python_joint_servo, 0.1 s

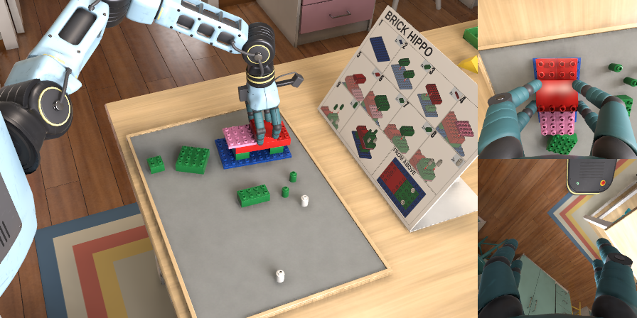R joints -14 132 28 98 132 -92 -66, 412 -323 347, 0 0 -100, 0 100 0, 112, tips 19 -66 131, 19 66 131, -19 66 131, -19 -66 131. L joints 25 107 -53 88 -73 61 -75, 321 624 74, 7 4 -100, 53 -85 0, 43, tips 19 29 130, 19 -30 130, -19 -37 131, -19 36 131. Torso joints 580. Base. Camera 584 -305 913, -23 68 -70, 94 33 0
right.servo_j([-0.245, 2.312, 0.489, 1.705, 2.305, -1.612, -1.146])
right.gripper.move(0.112)
right.move_thumb(0.019, -0.066, 0.131)
right.move_index(0.019, 0.066, 0.131)
right.move_middle(-0.019, 0.066, 0.131)
right.move_ring(-0.019, -0.066, 0.131)
left.servo_j([0.429, 1.872, -0.921, 1.529, -1.273, 1.061, -1.308])
left.gripper.move(0.043)
left.move_thumb(0.019, 0.029, 0.130)
left.move_index(0.019, -0.030, 0.130)
left.move_middle(-0.019, -0.037, 0.131)
left.move_ring(-0.019, 0.036, 0.131)
torso.move(0.580)
base.move(0.000, 0.000, 0.000)

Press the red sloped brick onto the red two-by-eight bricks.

right.servo_j([-0.251, 2.319, 0.493, 1.700, 2.307, -1.610, -1.145])
left.servo_j([0.421, 1.840, -0.931, 1.502, -1.278, 1.048, -1.316])
left.gripper.move(0.028)
left.move_thumb(0.019, 0.013, 0.126)
left.move_index(0.019, -0.005, 0.123)
left.move_middle(-0.019, -0.003, 0.122)
left.move_ring(-0.019, 0.003, 0.122)
